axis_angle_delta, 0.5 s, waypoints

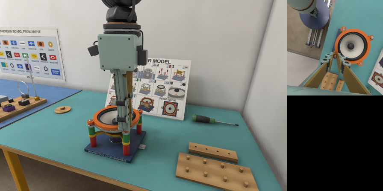R 468 -395 137, 0 0 -100, 99 15 0, 18. Camera 95 -565 375, 89 27 -36, 30 -95 2

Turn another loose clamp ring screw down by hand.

position: 0.0 0.0 0.0; rotation: 0.00 0.01 1.00 24.0; gripper: 0.9
